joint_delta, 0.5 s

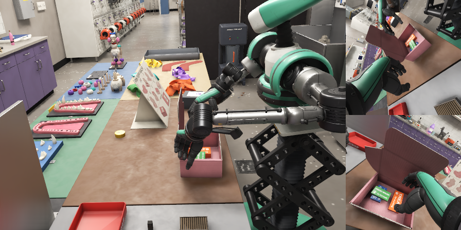R joints 55 5 -65 124 13 -114 83, 368 108 972, 6 22 -97, 100 -7 4, 66, tips 15 6 124, 21 87 125, 4 87 125, -13 88 122, -27 90 109. L joints 35 95 -31 101 131 -69 -95, 433 392 970, 28 0 -96, -1 100 -1, 32, tips 15 -24 124, 21 -71 125, 4 -70 125, -12 -71 121, -27 -73 109. Torso joints 243. Base. Camera 427 1185 1476, 5 -91 -40, -100 -3 -5

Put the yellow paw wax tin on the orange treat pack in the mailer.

R776651427598804488688500t500500500i500500500m500500500r500500500l500500500 L500500500500499500500499t500500500i500500500m500501500l500500500 B500500500
